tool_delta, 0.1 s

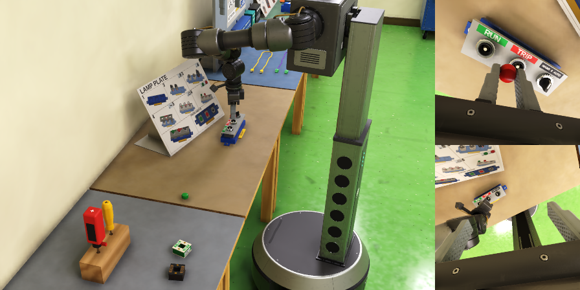R 49 665 2182, 0 100 0, 53 0 85, 110. L 61 1067 2000, 0 100 -1, -2 1 100, 23. Base. Camera 1166, 0 52 85, 100 0 0

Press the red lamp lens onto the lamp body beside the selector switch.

R500501500 L517518506499500500477 B500500500
